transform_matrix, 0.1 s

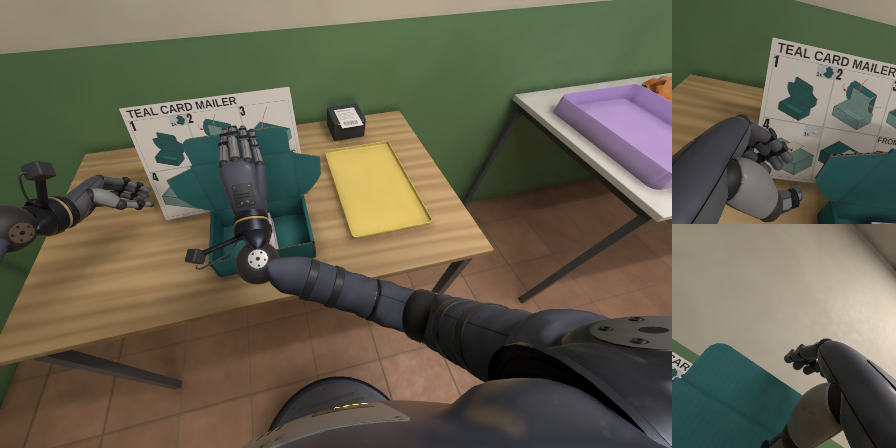R 586 68 1046, 96 -1 -28, 28 0 96, 96, tips 15 -13 123, 21 106 124, 4 106 125, -13 107 122, -28 104 102. L 621 292 963, 24 -70 -67, -95 -32 0, 26, tips 15 -26 125, 21 -67 126, 4 -67 125, -12 -68 122, -28 -70 109. Base. Head -15 54. Camera 121 -17 1413, 57 -15 -81, -25 -97 0
right matrix: 0.012 0.282 0.959 0.586 1.000 0.002 -0.013 0.068 -0.005 0.959 -0.282 1.046; gripper: 0.096; thumb: 0.015 -0.013 0.123; index: 0.021 0.106 0.124; middle: 0.004 0.106 0.125; ring: -0.013 0.107 0.122; little: -0.028 0.104 0.102
left matrix: 0.220 -0.946 0.239 0.621 -0.636 -0.325 -0.700 0.292 0.740 0.003 -0.673 0.963; gripper: 0.026; thumb: 0.015 -0.026 0.125; index: 0.021 -0.067 0.126; middle: 0.004 -0.067 0.125; ring: -0.012 -0.068 0.122; little: -0.028 -0.070 0.109
base: 0.000 0.000 0.000
head: -0.254 0.936

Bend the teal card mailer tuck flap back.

right matrix: 0.013 0.251 0.968 0.622 1.000 -0.005 -0.012 0.066 0.002 0.968 -0.251 1.039; thumb: 0.015 -0.012 0.123; ring: -0.012 0.106 0.121
left matrix: 0.222 -0.944 0.244 0.622 -0.635 -0.330 -0.699 0.293 0.740 0.000 -0.673 0.962
